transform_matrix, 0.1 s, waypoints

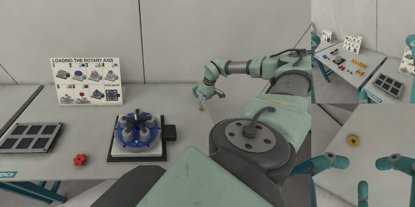R 290 -661 104, 9 -10 -99, 53 85 -4, 45, tips 0 -32 134, 25 15 132, -26 15 133. L 440 368 635, 99 -10 -7, -6 -90 42, 142, tips 0 82 147, 71 -41 147, -71 -41 147. Base. Head -46 46. Camera 79 -59 674, 48 -50 -72, -72 -70 0
right matrix: -0.846 0.526 0.086 0.290 0.518 0.849 -0.098 -0.661 -0.125 -0.038 -0.991 0.104; gripper: 0.045; thumb: 0.000 -0.032 0.134; index: 0.025 0.015 0.132; middle: -0.026 0.015 0.133
left matrix: 0.107 -0.059 0.992 0.440 0.418 -0.903 -0.099 0.368 0.902 0.425 -0.072 0.635; gripper: 0.142; thumb: 0.000 0.082 0.147; index: 0.071 -0.041 0.147; middle: -0.071 -0.041 0.147
base: 0.000 0.000 0.000
head: -0.799 0.800

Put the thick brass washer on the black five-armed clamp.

right matrix: -0.853 0.518 0.063 0.285 0.513 0.855 -0.076 -0.675 -0.093 -0.032 -0.995 0.087; gripper: 0.032; thumb: 0.000 -0.027 0.133; index: 0.017 0.010 0.128; middle: -0.017 0.010 0.129
left matrix: 0.106 -0.059 0.993 0.440 0.418 -0.903 -0.099 0.369 0.902 0.425 -0.071 0.635
head: -0.797 0.800
